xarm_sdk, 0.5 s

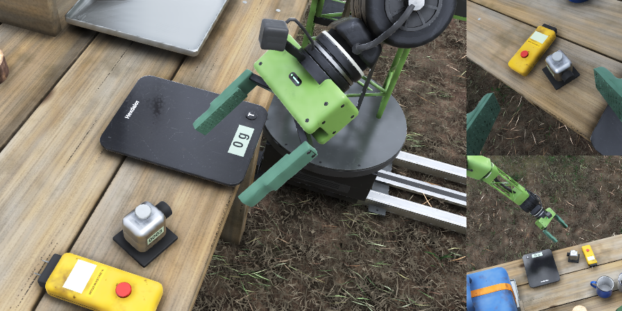R 925 -132 996, 54 -54 -65, -71 -71 0, 104. Camera 1288 -51 1433, -64 -13 -76, -30 95 8
arm.set_servo_cartesian([924.6, -132.1, 996.0, -180.0, -49.7, -44.9])
arm.set_gripper_position(847)

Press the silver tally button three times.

finish()
